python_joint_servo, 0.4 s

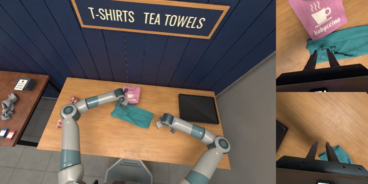R joints 79 48 -85 121 -104 90 43, 537 -226 886, 10 -2 -99, -50 87 -7, 34. L joints 87 27 -94 88 -92 84 43, 661 131 877, 0 0 -100, -30 -95 1, 40. Torso joints 684. Base. Camera 254 -19 1970, 47 2 -88, 11 -99 4
right.servo_j([1.385, 0.829, -1.487, 2.112, -1.809, 1.578, 0.751])
right.gripper.move(0.034)
left.servo_j([1.515, 0.479, -1.647, 1.532, -1.614, 1.463, 0.753])
left.gripper.move(0.040)
torso.move(0.684)
base.move(0.000, 0.000, 0.000)

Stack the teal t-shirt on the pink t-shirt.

right.servo_j([1.374, 0.819, -1.481, 2.149, -1.830, 1.588, 0.892])
right.gripper.move(0.037)
left.servo_j([1.528, 0.396, -1.642, 1.471, -1.582, 1.505, 0.772])
base.move(0.000, 0.000, -0.001)
